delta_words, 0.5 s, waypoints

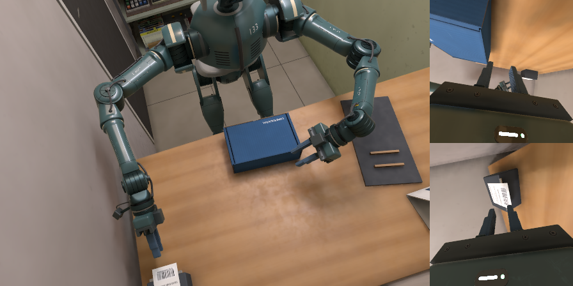R -277 839 121, 21 57 -79, -13 82 56, 26. L 158 844 396, -75 64 -14, 19 1 -98, 36. Base. Camera 971, -11 87 48, 99 13 0

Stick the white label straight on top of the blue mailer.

R right 3 down 50 near 16 L right 1 B501500500
